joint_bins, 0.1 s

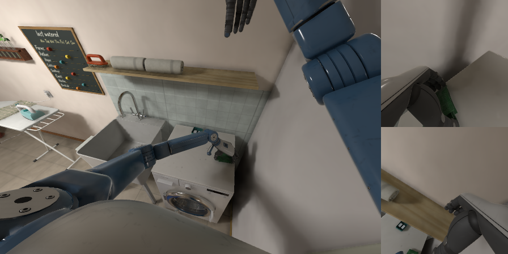R joints 103 -5 -44 58 40 -111 43, 828 102 816, 0 0 -100, 100 0 0, 136, tips 21 -16 175, 30 148 177, 6 149 178, -18 150 173, -40 147 146. L joints 46 20 -63 71 73 -51 -50, 764 -22 25, 11 -2 -99, -15 99 -4, 106, tips 22 -3 176, 30 -131 178, 6 -130 178, -17 -131 173, -39 -133 153. Torso joints 598. Camera 140 30 868, 70 26 -67, 34 -94 0

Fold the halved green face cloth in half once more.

128 128 128 128 128 128 128 255 128 128 128 128 128 128 128 128 128 128 128 128 128 128 128 128 127 128 127 128 128 127 198 128 128 128 128 128 128 128 128 128 128 128 128 128 128 128 128
